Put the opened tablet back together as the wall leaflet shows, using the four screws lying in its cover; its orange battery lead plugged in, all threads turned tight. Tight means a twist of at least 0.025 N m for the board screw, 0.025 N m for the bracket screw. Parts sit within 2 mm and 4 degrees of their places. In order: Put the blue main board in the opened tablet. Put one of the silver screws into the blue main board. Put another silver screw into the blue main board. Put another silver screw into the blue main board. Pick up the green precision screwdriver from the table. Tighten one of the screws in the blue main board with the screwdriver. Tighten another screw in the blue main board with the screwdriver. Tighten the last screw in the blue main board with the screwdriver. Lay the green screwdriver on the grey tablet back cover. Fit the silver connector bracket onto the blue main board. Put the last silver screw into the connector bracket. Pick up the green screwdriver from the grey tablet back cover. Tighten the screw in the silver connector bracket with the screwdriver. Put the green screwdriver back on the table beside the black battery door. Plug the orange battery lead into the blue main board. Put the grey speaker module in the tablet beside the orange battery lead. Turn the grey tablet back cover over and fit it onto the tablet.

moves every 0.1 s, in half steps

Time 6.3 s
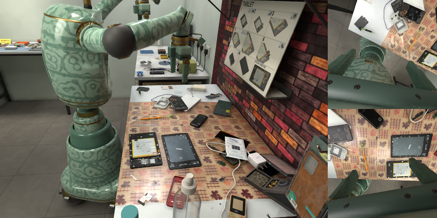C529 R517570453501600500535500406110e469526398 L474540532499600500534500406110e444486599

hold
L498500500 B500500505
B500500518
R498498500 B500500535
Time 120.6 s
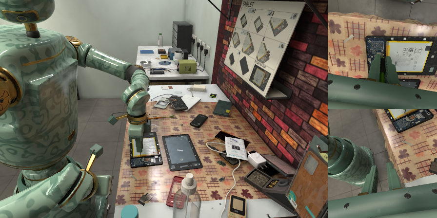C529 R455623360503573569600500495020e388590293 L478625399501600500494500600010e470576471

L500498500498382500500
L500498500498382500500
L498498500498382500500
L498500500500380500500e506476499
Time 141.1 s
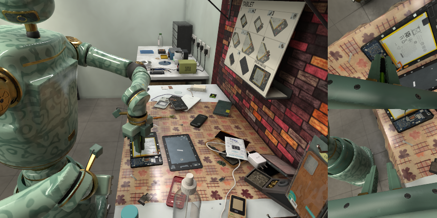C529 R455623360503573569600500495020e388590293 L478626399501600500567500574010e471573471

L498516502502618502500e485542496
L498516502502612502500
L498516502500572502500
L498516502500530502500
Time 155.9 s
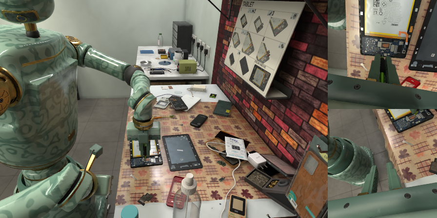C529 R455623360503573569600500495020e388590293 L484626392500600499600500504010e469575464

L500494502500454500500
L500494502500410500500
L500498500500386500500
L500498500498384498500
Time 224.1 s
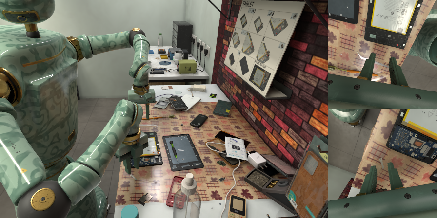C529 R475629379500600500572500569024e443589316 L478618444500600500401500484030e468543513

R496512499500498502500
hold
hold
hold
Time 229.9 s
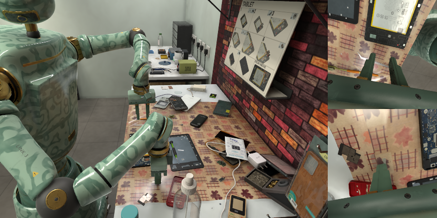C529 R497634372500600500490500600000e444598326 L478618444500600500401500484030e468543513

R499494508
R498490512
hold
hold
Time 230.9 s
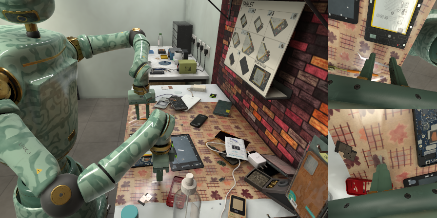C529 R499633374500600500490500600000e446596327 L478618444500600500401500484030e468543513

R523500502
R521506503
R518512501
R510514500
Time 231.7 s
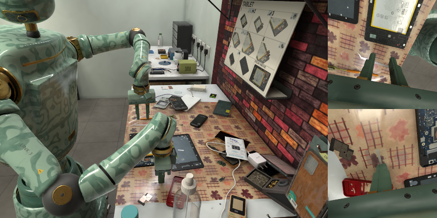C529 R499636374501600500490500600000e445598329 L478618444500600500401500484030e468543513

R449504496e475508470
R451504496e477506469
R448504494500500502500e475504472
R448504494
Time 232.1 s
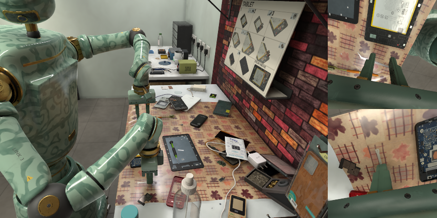C529 R489636373501600500491500600000e440599323 L478618444500600500401500484030e468543513

R446504495
R450504494
R453504496
R459504497
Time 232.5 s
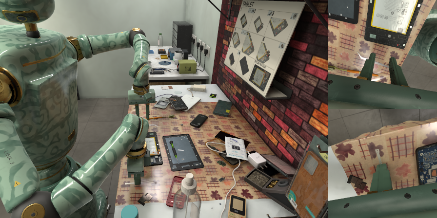C529 R480636372501600500490500600000e435599317 L478618444500600500401500484030e468543513

R467504497
R481504497
hold
hold
hold
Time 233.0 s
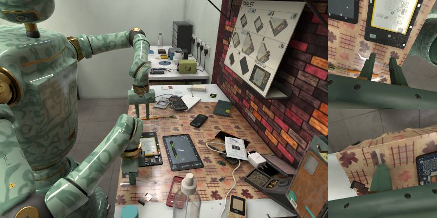C529 R476636372501600500490500600000e434599315 L478618444500600500401500484030e468543513

R492504499
R486504498
R482502499
R482502499
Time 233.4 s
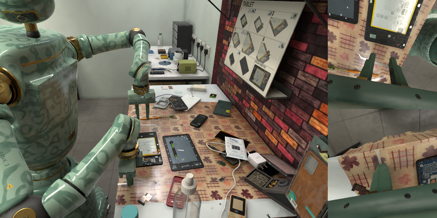C529 R474636371500600500491500600000e433599314 L478618444500600500401500484030e468543513

R486502498
R489502498
hold
hold
hold
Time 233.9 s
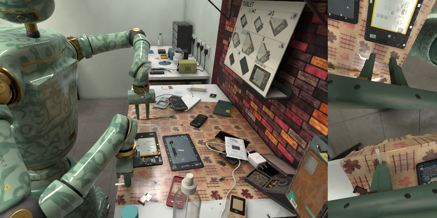C529 R472636371500600500491500600000e432598313 L478618444500600500401500484030e468543513

R498494500500500500518
R496488501
R479486497e497496492
R461492496e483498484
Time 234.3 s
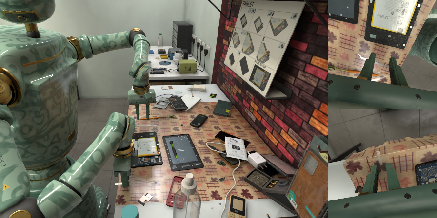C529 R470634371501600500491500600018e432597312 L478618444500600500401500484030e468543513

R448494494e478494479
R451494496e480492479
R469498497e488498488
R490504500
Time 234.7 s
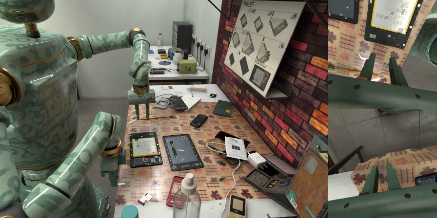C529 R462634370501600500491500600018e428597308 L478618444500600500401500484030e468543513

hold
hold
R498498500
hold
R500500500500500500494
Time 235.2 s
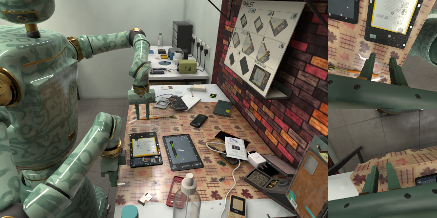C529 R462634370500600500491500600018e428597308 L478618444500600500401500484030e468543513

R498506498
R496512499500502500500
R498510498
R500506500
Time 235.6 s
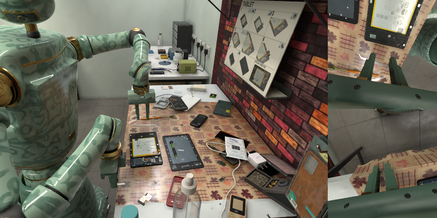C529 R462636370500600500492500600012e426598308 L478618444500600500401500484030e468543513

hold
hold
hold
R498500500500500500497
hold
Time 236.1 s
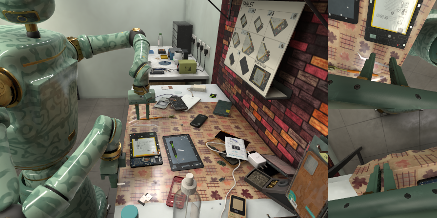C529 R461636370500600500491500600008e426598309 L478618444500600500401500484030e468543513

R500500500500500500497
hold
hold
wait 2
R498498500500500500509
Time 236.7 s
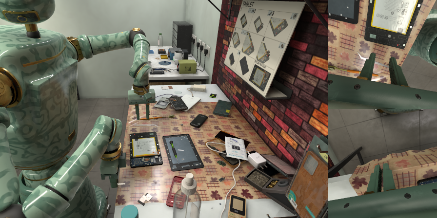C529 R462636370500600500491500600006e426598309 L478618444500600500401500484030e468543513

hold
hold
hold
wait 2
R500492500 L500514490500500500497
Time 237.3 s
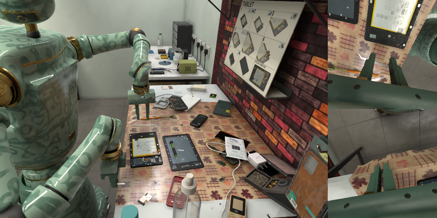C529 R461636370500600500491500600006e426598308 L478618443500600500401500484030e468543513

R503480504 L503526479500500500496
R522466523500498500500 L504532473
R544460546500496500500 L504532475500500500497
R554470568500494500500 L503534481
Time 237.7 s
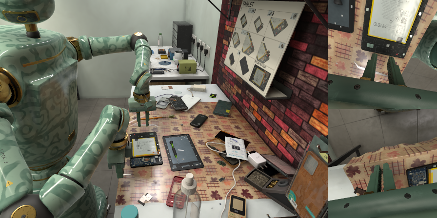C529 R468629376500600500489500599006e435594312 L478625438500600500401500484023e470548508

R554484582500494500500 L502536488500500498497
R553490589500494500500 L500536490
R551492587502494498500 L501536492500500500497
R545496580502494498500 L501530494
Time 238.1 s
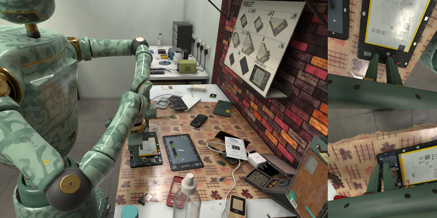C529 R478628394500600500485500599006e449593328 L479633436500600501401500484017e471553504

R539504567 L500522498500500500497
R525516541502498498500 L498514500
R509524517 L498510500498500500497
R500518502
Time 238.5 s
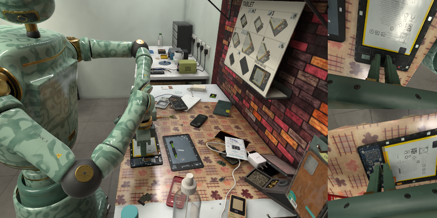C529 R483631402500600500483500599006e452595338 L479636436500600500401500484011e471555504

L500504500500500500497
hold
L500504500500500500497
hold
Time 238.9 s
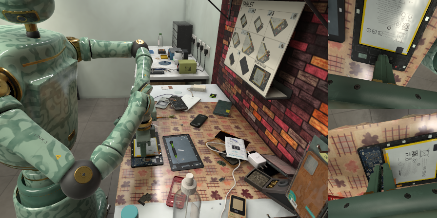C529 R483631401501600500483500599006e452596338 L479636436499600500401499484000e471556504

hold
R496508499500502500500 L500506502
R496516499 L500508502
R496516499500502500500
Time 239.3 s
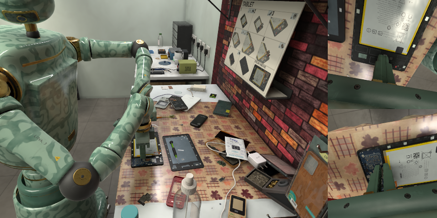C529 R482633401500600500484500599006e451597338 L479636436500600500401499484000e471556504

R498508500
R498504500
hold
hold
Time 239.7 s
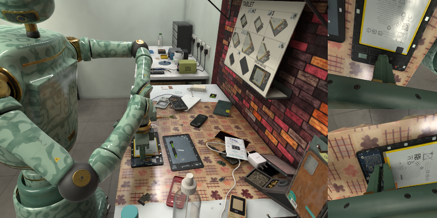C529 R482634401501600500485500599006e450598338 L479636436499600500401499484000e471556504

hold
R500500500500500500510
R500500500500500500507
hold
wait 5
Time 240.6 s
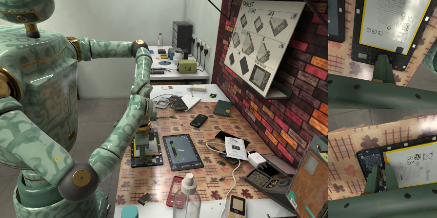C529 R482634401501600500485500599013e450598338 L479636436499600500401499484000e471556504

R500496500
R500492500
R500490500
R500490500
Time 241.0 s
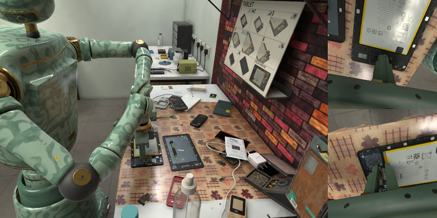C529 R482633401501600500485500599013e450597338 L479636436500600500401499484000e471556504

R500490500
hold
hold
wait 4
R502500500
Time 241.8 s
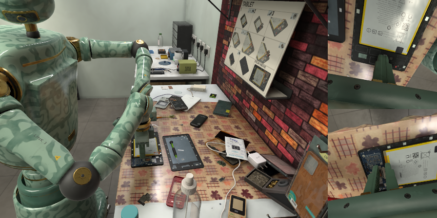C529 R482632401501600500485500599013e451596338 L479636436500600500401499484000e471556504

hold
hold
hold
R500500502500500500487
hold
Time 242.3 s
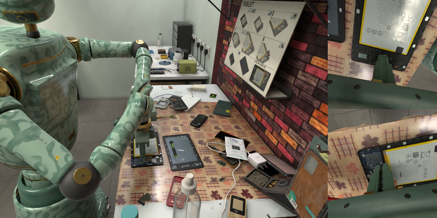C529 R482632401501600500485500599000e451596338 L479636436500600500401499484000e471556504

R500500500
hold
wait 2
R509502503500502500500
R523506504498504500500
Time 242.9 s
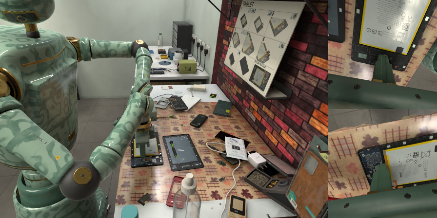C529 R483632401501600500485500599000e451596338 L479636436500600500401500484000e471556504

R527512506498504500500
R517514503500502500500
R504512501
hold
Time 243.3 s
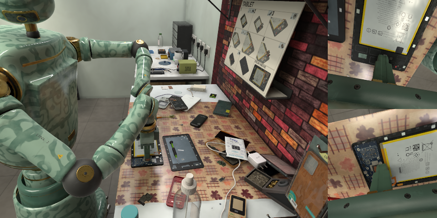C529 R486634402500600500487500599000e451597341 L479636436500600500401500484000e471556504

hold
L500508502502500500500
hold
hold
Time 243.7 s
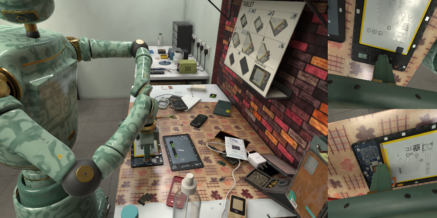C529 R486634402500600500487500599000e451597341 L479636436500600500401500484000e472556504

R500510500
R500516500
R500522500
R500526498
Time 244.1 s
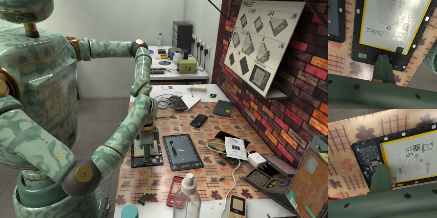C529 R486634402501600500487500599000e451598341 L479636436500600500401500484000e471556504

hold
hold
R500510498 L500502500
R500494498 L500492500
R496472499 L500470502
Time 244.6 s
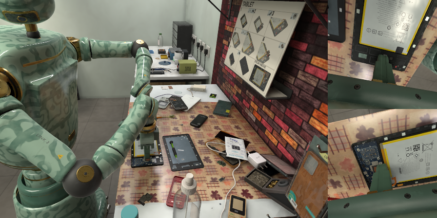C529 R486634402500600500487500599000e452597340 L479636436500600500401500484000e472555504

R489454498 L498452500
R488464498 L496464501
R496486499 L498486500500500500500
hold
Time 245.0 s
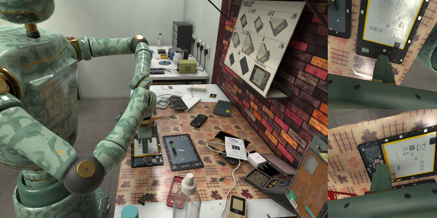C529 R485628402501600500487500599000e454592338 L479629436500600500401500484000e471551505

hold
hold
B503506498
B508515495
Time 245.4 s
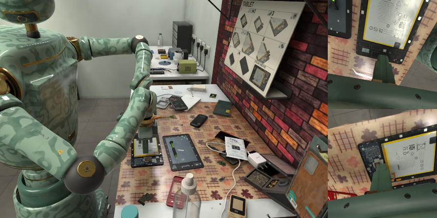C529 R485628402501600500487500599000e455592339 L479629436500600500401500484000e472551505

B513524491
B516530490
B518533489
B517532489
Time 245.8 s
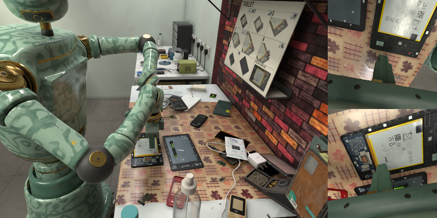C529 R492628410500600500490500599000e459592348 L486629445500600500401500487000e481551514

B514527490
B510518493
B505508497
hold
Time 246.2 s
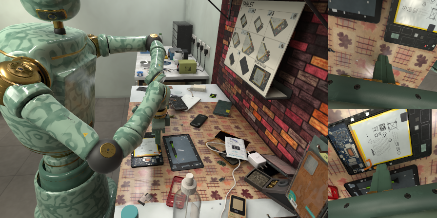C529 R496628416500600500492500600000e462592354 L492629451500600500401500489000e488551519

hold
hold
hold
hold
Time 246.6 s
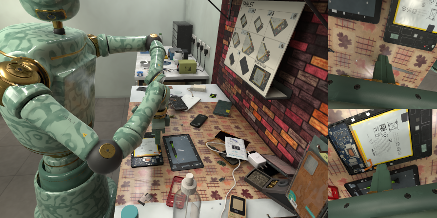C529 R496628416500600500492500600000e462592354 L492629450500600500401500489000e488551519

hold
R517498516498532498524 L514482500482504501524
R535496531497564494500 L531464501464506500500
R545494539495578495500 L541460505453508499500
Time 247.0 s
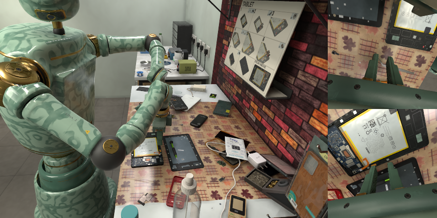C529 R500628419501600499514501599024e465589357 L495625450499599488400498491024e485552527

R545494537495578495500e528474550 L545464503449510498500
R544494535495578493500e525476553 L548470498445510499500
R545494537497578492500e523474555 L553474500441512499500
R547494537497578492500e521470557 L557476501437512498500
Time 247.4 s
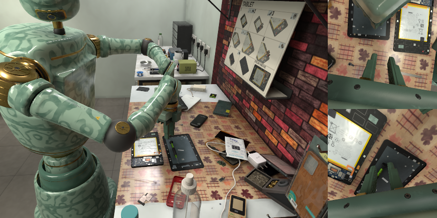C529 R509627426502600494566503575024e471583368 L505619450497587451400497500024e477561543

R547494537497578494500e518470562 L557476499435512498500
R546494535495578493500e515470566 L556476497435512498500
R544496533495576493500 L552476498441510497500
R540504532497572494500 L533484501461506498500
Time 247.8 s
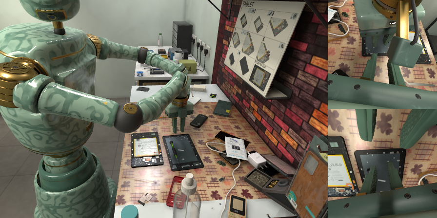C529 R519626434501599489596502527024e474577382 L517614450492557418400499509024e471574546

R535512527497560494500 L510494498
R521526515499536496500
R507534505 L498500498
R500526500
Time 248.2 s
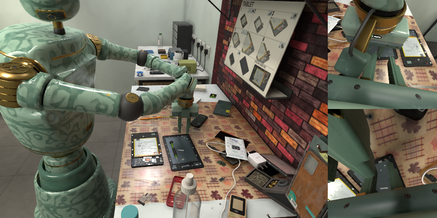C529 R524630438499599489600500498024e474575392 L519614450492552415400500510024e470577546

hold
hold
R495510497496500501500
hold
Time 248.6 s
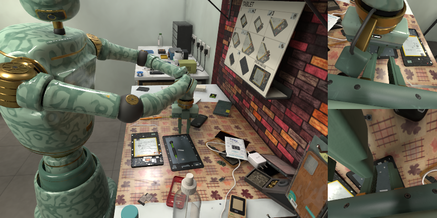C529 R524631438500599490600500498024e474576391 L519614450491553415400499510024e470577546

hold
R498522488494498501488
R501532482
R501532484
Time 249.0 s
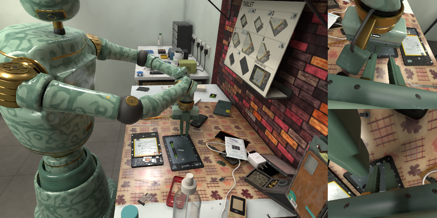C529 R525634436500599490600500499012e473577391 L519614450491552415400499509024e470577545

R498528488
R498510500496500501500
hold
hold
R498506500
